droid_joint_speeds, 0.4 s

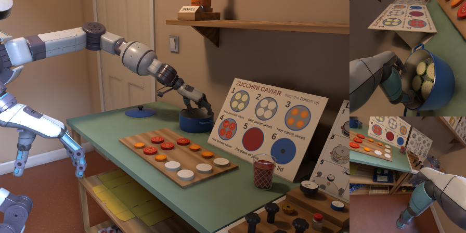R joints 50 135 -39 135 85 -17 40, 491 -490 186, 0 0 -100, 100 0 0, 119, tips 21 -14 152, 30 130 154, 6 130 155. L joints 136 41 -123 83 52 -28 31, 983 276 66, 38 30 -88, -80 59 -15, 43, tips 21 -15 149, 21 -102 150, 9 -54 93. Torso joints 331. Base. Camera 731 -1199 543, 8 95 -32, 100 -9 0

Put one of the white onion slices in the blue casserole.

[-0.01, 0.00, 0.01, 0.00, -0.01, 0.00, 0.01, 0.00, 0.000, 0.000, 0.000, 0.000, 0.000, 0.000, 0.000, 0.000, 0.000, 0.19, -0.11, 0.02, 0.12, 0.29, -0.23, 0.04, 0.63, 0.000, 0.000, 0.000, 0.000, 0.000, 0.000, 0.000, 0.000, 0.000, 0.000, 0.000, 0.000, 0.000]
